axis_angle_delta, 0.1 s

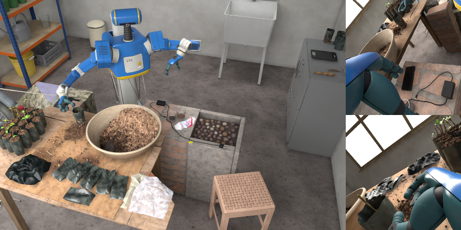R 337 -567 811, 85 49 -22, 50 -87 1, 18, tips 17 24 106, 17 70 108, 6 44 74. L 400 204 936, 0 0 -100, -17 98 0, 96, tips 15 12 123, 21 -106 124, 4 -106 125. Base. Camera 2153 -732 2137, -68 37 -63, 47 88 0

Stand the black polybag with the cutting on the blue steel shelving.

right position: -0.1 0.2 -1.2; rotation: -0.46 0.89 0.00 1.8; gripper: 1.8; thumb: 0.0 0.0 0.0; index: 0.0 0.0 0.0; middle: 0.0 0.0 0.0
left position: 0.0 0.0 0.0
base: 0.0 0.0 0.0
